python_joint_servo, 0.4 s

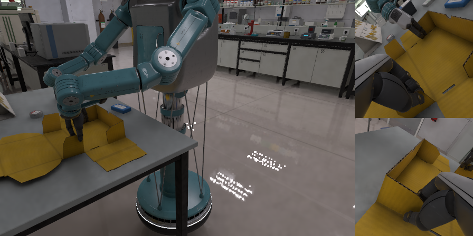R joints 40 24 -49 69 82 -76 -62, 411 -121 821, -25 1 -97, 1 100 0, 0, tips 15 40 124, 21 51 126, 5 53 125. L joints 53 17 -44 52 78 -78 -73, 517 124 869, -8 0 -100, -1 100 0, 0, tips 15 -39 124, 20 -51 126, 3 -52 125. Torso joints 383. Base. Camera 720 873 1247, -60 -69 -41, -75 66 -1
right.servo_j([0.699, 0.424, -0.850, 1.206, 1.426, -1.333, -1.089])
right.gripper.move(0.000)
right.move_thumb(0.015, 0.040, 0.124)
right.move_index(0.021, 0.051, 0.126)
right.move_middle(0.005, 0.053, 0.125)
left.servo_j([0.919, 0.292, -0.768, 0.912, 1.361, -1.356, -1.271])
left.gripper.move(0.000)
left.move_thumb(0.015, -0.039, 0.124)
left.move_index(0.020, -0.051, 0.126)
left.move_middle(0.003, -0.052, 0.125)
torso.move(0.383)
base.move(0.000, 0.000, 0.000)

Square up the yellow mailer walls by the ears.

right.servo_j([0.700, 0.425, -0.851, 1.206, 1.421, -1.332, -1.091])
right.move_thumb(0.019, 0.067, 0.110)
right.move_index(0.019, 0.029, 0.115)
right.move_middle(0.005, 0.044, 0.120)
left.servo_j([0.675, 0.481, -0.755, 1.430, 1.203, -1.116, -1.167])
left.move_thumb(0.019, -0.069, 0.110)
left.move_index(0.019, -0.029, 0.114)
left.move_middle(0.004, -0.045, 0.120)
